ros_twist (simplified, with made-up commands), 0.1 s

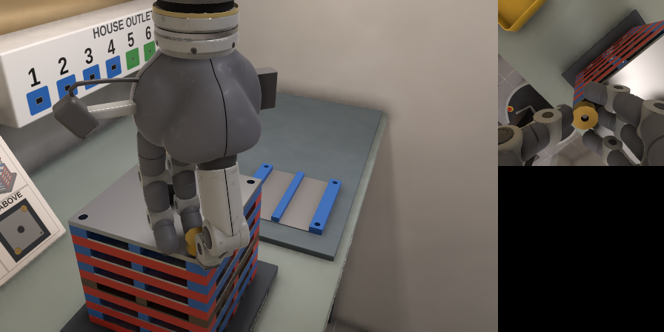R 476 292 200, 0 -1 -100, 86 -50 0, 22, tips 0 -20 175, 30 11 175, 0 26 178, -30 13 176. Base. Camera 270 530 462, 47 -72 -51, -82 -57 4

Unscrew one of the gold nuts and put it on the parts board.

twist: {linear: {x: 0.003, y: 0.001, z: -0.003}, angular: {x: 0.00, y: -0.01, z: 2.00}}
gripper: {position: 0.008}
thumb: {thumb_x: 0.000, thumb_y: 0.000, thumb_z: 0.000}
index: {index_x: 0.000, index_y: 0.000, index_z: 0.000}
middle: {middle_x: 0.000, middle_y: 0.000, middle_z: 0.000}
ring: {ring_x: 0.000, ring_y: 0.000, ring_z: 0.000}
cmd_vel: {linear: {x: 0.000, y: 0.000}, angular: {z: 0.00}}
